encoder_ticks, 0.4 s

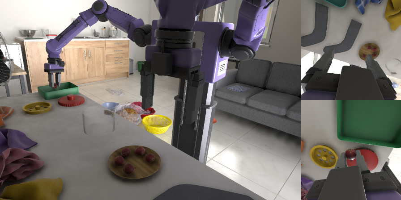R joints 166 61 -41 81 -21 -52 57, 343 -682 877, 10 1 -100, -99 -11 -10, 31. L joints 132 13 21 62 2 -89 38, 625 240 1074, 0 0 -100, 0 -100 0, 94. Torso joints 760. Base. Camera 963 430 1234, -77 -54 -35, -58 81 5
3939,2745,1579,2971,1810,1455,2698,31,3550,2190,2284,2757,2067,1038,2485,94,760,0,0,2048

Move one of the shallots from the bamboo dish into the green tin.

3895,2757,1374,2827,2153,1437,2489,28,3550,2189,2284,2757,2066,1039,2486,94,760,0,0,2048
